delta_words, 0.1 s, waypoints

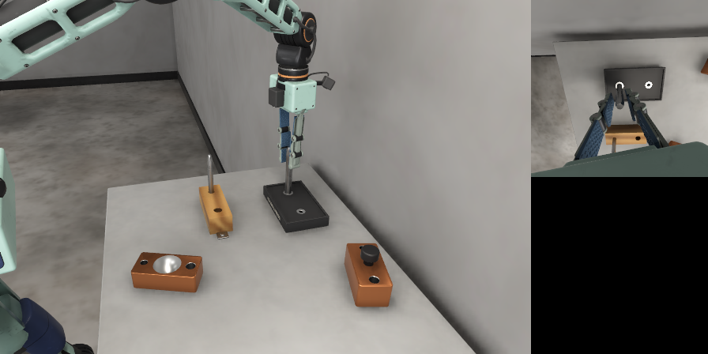R 61 408 859, 0 100 0, 50 0 -86, 28. Base. Camera 528, 1 47 88, 100 -1 0

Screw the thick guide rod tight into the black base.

R left 1 ccw 7 B500500500
